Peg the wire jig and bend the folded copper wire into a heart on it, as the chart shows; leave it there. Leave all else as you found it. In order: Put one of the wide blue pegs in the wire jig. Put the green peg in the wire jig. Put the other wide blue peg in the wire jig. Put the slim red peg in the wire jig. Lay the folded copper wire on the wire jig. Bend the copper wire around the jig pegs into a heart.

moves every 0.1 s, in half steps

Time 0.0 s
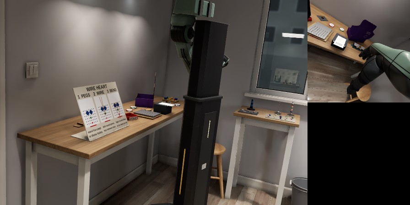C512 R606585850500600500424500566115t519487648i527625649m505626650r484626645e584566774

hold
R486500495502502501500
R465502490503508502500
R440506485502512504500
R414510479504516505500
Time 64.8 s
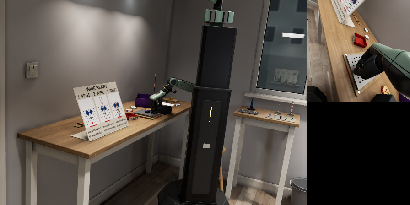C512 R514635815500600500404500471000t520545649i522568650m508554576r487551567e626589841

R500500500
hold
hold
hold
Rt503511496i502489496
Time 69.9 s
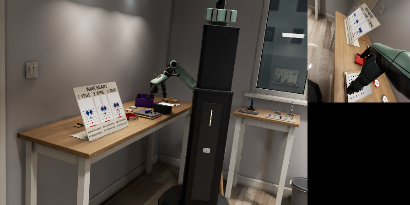C512 R514603798500600500413500450082t520487647i520624649m508552589r487549579e611591815

B460501484
B457501482
B454501481
B452501480
R500500500 B450501478
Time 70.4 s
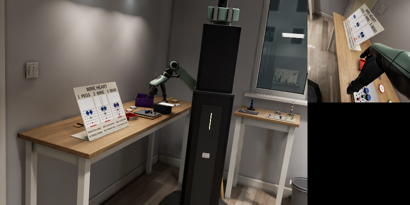C512 R513603782500600500410500456082t520487647i520624649m508552589r487549579e610591790

B448501477
B445501476
B443501475
B442501474
R500500500 B440502474
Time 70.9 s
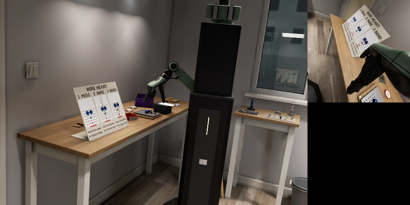C512 R510603760500600500406500465082t520487647i520624649m508552589r487549579e608591759

B439502473
B437502474
B436502473
B435502472
B435502472
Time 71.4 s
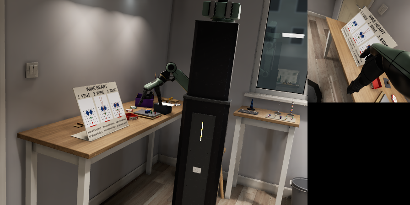C512 R503603734500600500403500476082t520487647i520624649m508552589r487549579e601591725

B433502472
B433502471
B433502471
B433502471
B433502472
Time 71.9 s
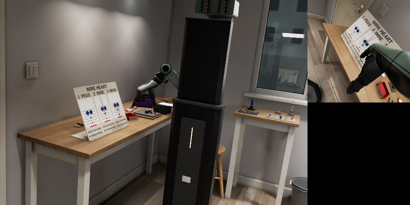C512 R493603709500600500401500488082t520487647i520624649m508552589r487549579e589591689

B433502472
B434502471
B434502471
B434502472
B436502473
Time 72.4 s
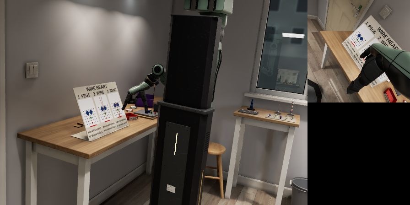C512 R481603686500600500400500499082t520487647i520624649m508552589r487549579e574591655

B437502473
B438502474
B439502474
B441502475
B443501476
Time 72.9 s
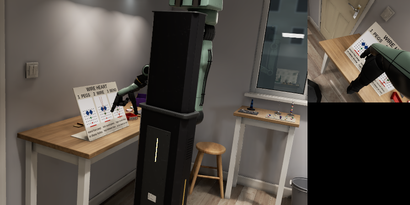C512 R467603666500600500400500509082t520487647i520624649m508552589r487549579e557591625

B445501477
B447501476
B449501477
B450501478
B453501479
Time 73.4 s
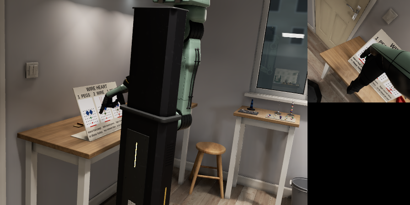C512 R455603652500600500401500517082t520487647i520624649m508552589r487549579e539591601

B456501481
B459501483
B462501484
R500500500 B464501485
B467501486
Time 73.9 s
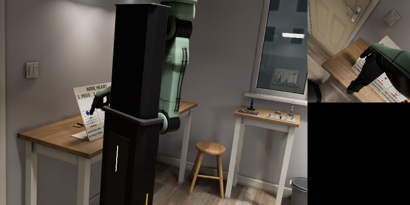C512 R443603639500600500403500525082t520487647i520624649m508552589r487549579e525591584

B470501488
B474501490
B477501491
B480501492
B483500494
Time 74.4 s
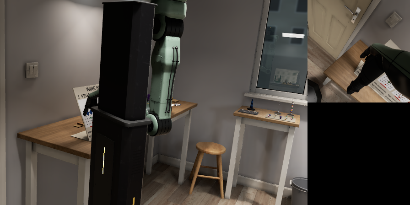C512 R436603633500600500404500529082t520487647i520624649m508552589r487549579e515591574

B486500496
B490500496
B493500496
hold
hold
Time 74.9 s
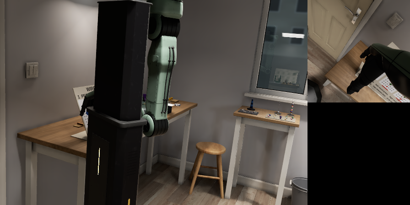C512 R434603630500600500404500529082t520487647i520624649m508552589r487549579e511591570

B500500500
hold
hold
hold
hold
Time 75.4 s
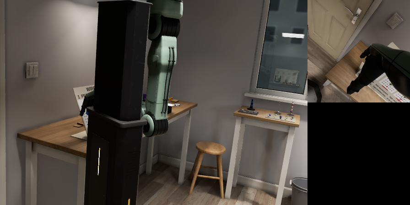C512 R434603630500600500404500529082t520487647i520624649m508552589r487549579e511591570

hold
hold
hold
hold
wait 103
R518498511498504502500t500508501i500496501
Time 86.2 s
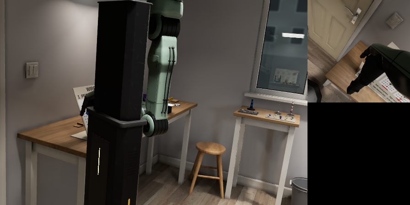C512 R434603630500600500404500529082t520487647i520624649m508552589r487549579e511591570

R540496524495508505500t500511501i500493501
R559494533495510507500t500513501i500491501
R570492539495512507500t500512500i500492499
R576492540495514507500t499511500i499497498
R578494539494516509500t500510499
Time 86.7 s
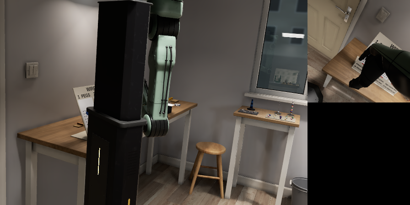C512 R449601639492600495408495539057t520505649i520608651m508552589r487549579e512591567

R581494537495516507500t500510494i499498499
R585494536495518507500t502512486i500494500
R587496534497520508500t502511483i500490496
R590498531499520506500t501506488i500489490
R591498527499522506500t501505492i502490485
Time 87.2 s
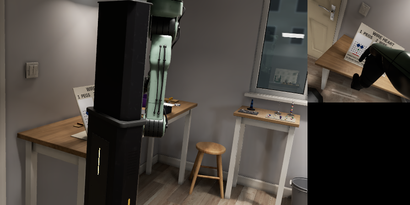C512 R473599649482598494417488555034t521522632i519598646m508552589r487549579e510590566

R593496523499524506500t501507496i503491484
R596496522499526506500t501509498i503491490
R600498518499528504500t500509499i501490495
R603498517501530504500t500505500i501490499
R603496513501532504500i501490500
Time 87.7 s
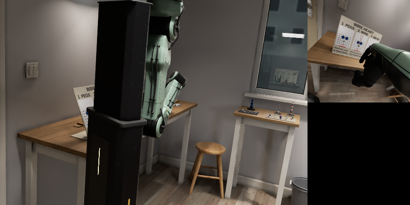C512 R499598655473596500435482574016t522532629i523583630m508552589r487549579e508590567

R604496509502534502500t500502500i500495500
R602494507502534500500t500505500i501495500
R601494502502534500500t500499500i500499500
R600494500502536500500t500499499i501496499m500500499r500500499
R596494497502536498500t500498500i500498500m500500501r500500501
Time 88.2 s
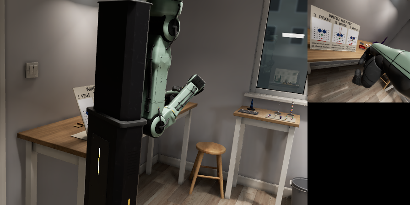C512 R527596656471595512463477590011t522534629i524576630m508552589r487549579e508591569

R592492495502536498500t500504500i500497500
R591490492502536498500m500500501r500500501
R587490490502536498500t500504500i500499500
R586490487500536498500t500499500
R584490487501536496500t500502499i500496499m500500498r500500498
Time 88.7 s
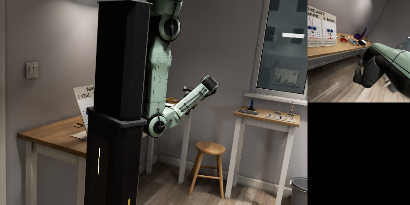C512 R552593654477594524496475597006t522537629i524573630m508552590r487549580e509591571

R582488485501536496500t500501500i500500501m499500500r500499500
R581486482501536496500t500501500i500499500
R579486480501538496500t500501500i500502500m500500501r500500501
R577484478499538496500
R576482475499536496500t500501500
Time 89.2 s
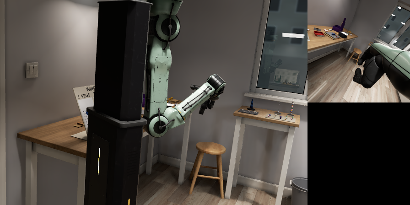C512 R573590650487594531525473593005t522538628i524572630m508552590r487548580e512591573

R574482475499536496500
R572480473499538496500
R571478470499538496500
R571478468497538495500
R570476464497538495500
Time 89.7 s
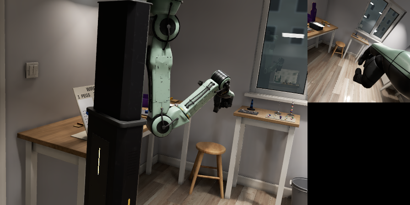C512 R596584641502595532558473577004t522539628i524573630m508552590r487548580e517590574

R568474462497538495500
R566472459497538493500
R565470457497538493500
R564468453495536495500
R564466449495538495500
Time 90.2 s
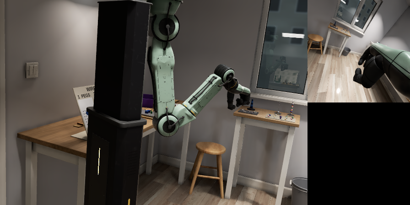C512 R614576628516595526580472554004t522539628i524573630m508552590r487548580e524590576

R565462445495538493500
R562460440493538493500
R559458436493538493500
R555456431491536492500
R551456430491534492500
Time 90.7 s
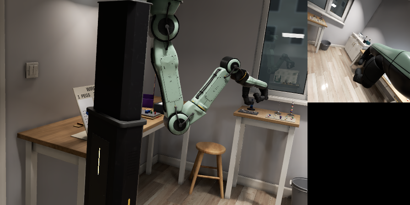C512 R631565610528595514592469525004t522539628i524573630m508552590r487548580e536587578

R547458433491530492500
R538468448493524495500
R525478466495518495500
R513486482
hold
